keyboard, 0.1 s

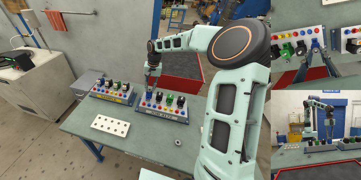R 96 491 527, -1 100 0, -98 -1 19, 30. Base. Head 17 44. Camera 640, 0 69 72, 100 0 0

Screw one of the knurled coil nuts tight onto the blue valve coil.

> e12 x11
